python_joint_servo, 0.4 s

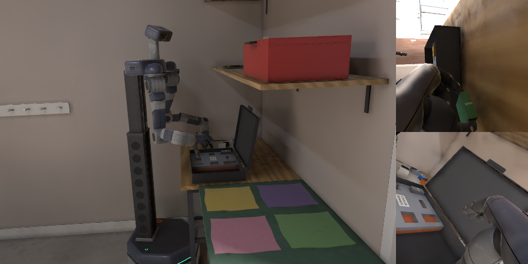R joints 57 9 1 89 70 -115 -92, 354 -301 203, 29 44 -85, 47 70 53, 96, tips 15 -12 123, 21 106 124, 4 106 125, -13 107 122, -28 104 102. L joints -59 -18 76 75 71 -87 -167, 338 230 35, 58 -33 -75, 49 87 0, 27, tips 15 -18 124, 15 -75 125, 7 -45 63, -10 -42 56, -22 -42 51. Torso joints 740. Base. Camera 544 -1938 721, -13 96 -25, 99 12 -4
right.servo_j([0.995, 0.151, 0.014, 1.545, 1.224, -2.008, -1.601])
right.gripper.move(0.096)
right.move_thumb(0.015, -0.012, 0.123)
right.move_index(0.021, 0.106, 0.124)
right.move_middle(0.004, 0.106, 0.125)
right.move_ring(-0.013, 0.107, 0.122)
right.move_little(-0.028, 0.104, 0.102)
left.servo_j([-1.032, -0.323, 1.329, 1.311, 1.240, -1.521, -2.917])
left.gripper.move(0.027)
left.move_thumb(0.015, -0.018, 0.124)
left.move_index(0.015, -0.075, 0.125)
left.move_middle(0.007, -0.045, 0.063)
left.move_ring(-0.010, -0.042, 0.056)
left.move_little(-0.022, -0.042, 0.051)
torso.move(0.740)
base.move(0.000, 0.000, 0.000)

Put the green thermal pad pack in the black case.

left.servo_j([-1.011, -0.330, 1.314, 1.352, 1.243, -1.538, -2.889])
left.gripper.move(0.012)
left.move_thumb(0.016, -0.031, 0.122)
left.move_index(0.016, -0.062, 0.123)
left.move_ring(-0.011, -0.042, 0.057)
left.move_little(-0.021, -0.041, 0.052)
